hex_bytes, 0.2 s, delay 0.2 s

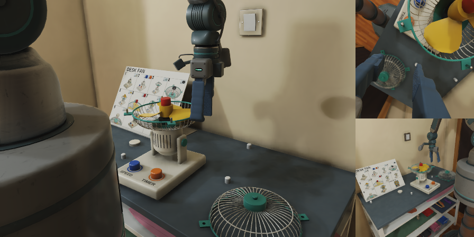R 67 235 721, -1 100 -1, 38 1 93, 64. Base. Camera 464, -1 33 94, 100 4 0

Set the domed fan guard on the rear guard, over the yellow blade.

63C6859877ED801688496800800800
